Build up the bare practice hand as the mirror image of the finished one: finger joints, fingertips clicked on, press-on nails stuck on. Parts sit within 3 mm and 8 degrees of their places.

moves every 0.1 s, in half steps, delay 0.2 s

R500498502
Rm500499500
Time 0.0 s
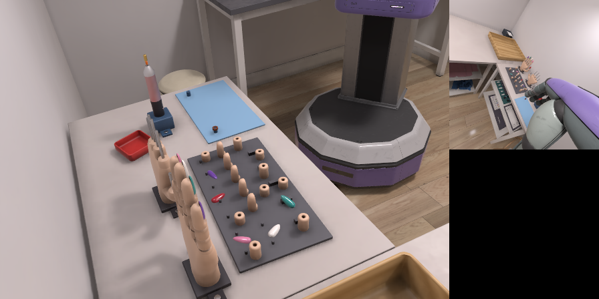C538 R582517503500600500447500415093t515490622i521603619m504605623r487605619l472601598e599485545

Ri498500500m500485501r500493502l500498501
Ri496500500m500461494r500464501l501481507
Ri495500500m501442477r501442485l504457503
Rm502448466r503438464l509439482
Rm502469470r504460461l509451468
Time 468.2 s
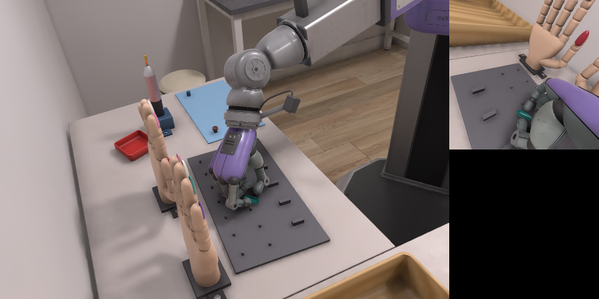C538 R503631377526596490436509423004t518532604i518564605m506537587r491531579l482532570e526576418

R500498500t499505500i500495499
Rt500505500
Ri501495499
Ri501495499
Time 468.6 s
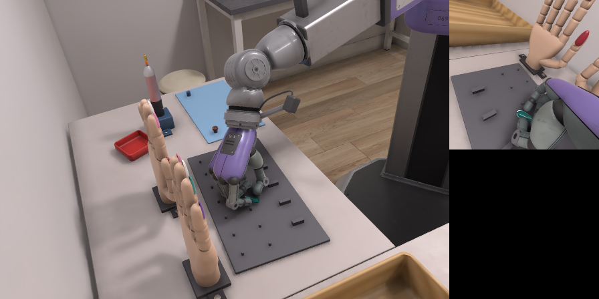C538 R503631377526596490436509423000t517534604i518561605m506537587r491531579l482532570e526576418

Rt500501500
Rt500502500i501496499
Rt500500499i500499499m500499499r500500499
Rt500501498i500498499m500498496r500499496l501500497
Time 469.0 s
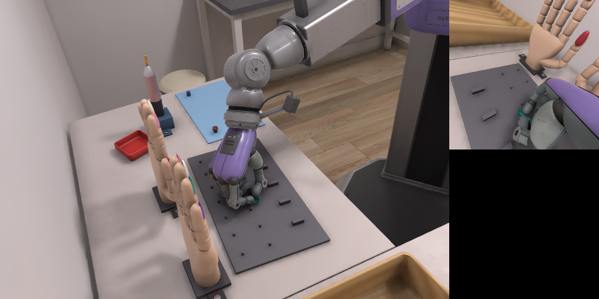C538 R503630377526596490436509423000t518537604i519556604m506537587r491531579l482532570e526576418

Rt500503497i500497498l501499496
Rm500498496r500499496
Rt500503499m500498496r500499496l501499496
Ri501496498m500498496r500499496
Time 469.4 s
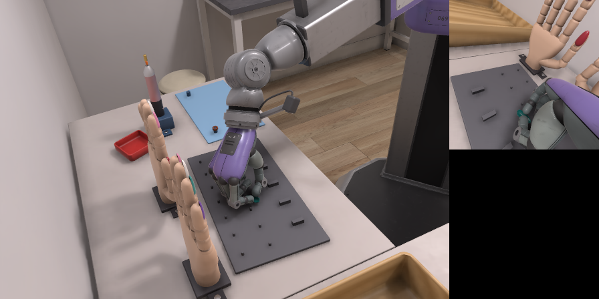C538 R503630377526596490436509423000t518537604i519556604m506535584r492531576l482532568e526576418

Rm500499496r500499496l501500497
hold
Rm500500498r500500497
hold
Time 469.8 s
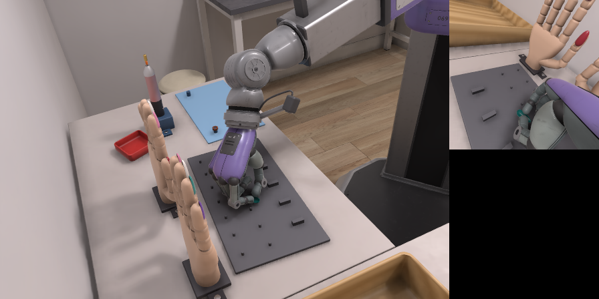C538 R503630377526596490436509423000t518537604i519556604m506533579r492530572l483531564e526576418

hold
R500498500
R500496500
R502492500
R502488500
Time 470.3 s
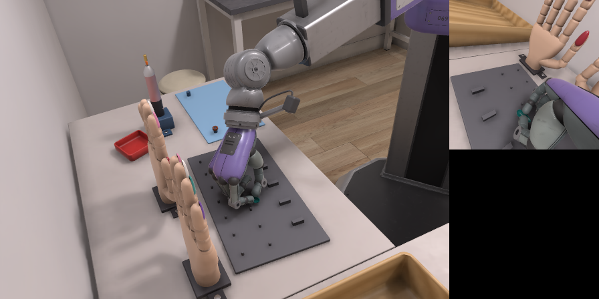C538 R503630377526596490436509423000t518537604i520556604m507533578r492530570l483531563e526576418

R502484502
R500482502
R500480502
R500480500
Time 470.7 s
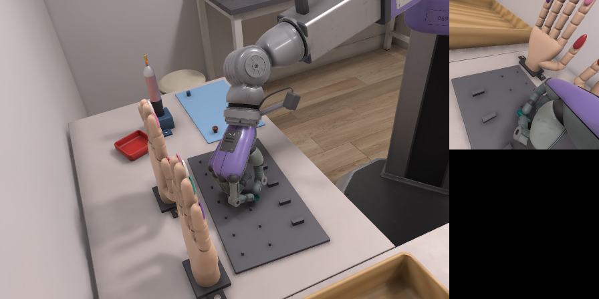C538 R503628377525596490436509423000t518537605i520556604m507533578r492530570l483531563e526574418

R502486500
hold
hold
hold
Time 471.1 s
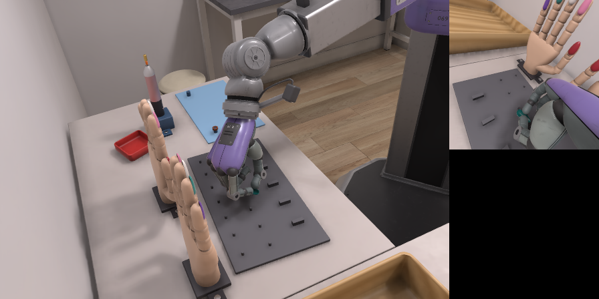C538 R503625377525596490436509423000t518537605i520556604m507533578r492530570l483531563e526571418

hold
R502492502502498502500
R502488502505496509500
R504486501508494517500
R506490499510494526500
R508492501513492532500
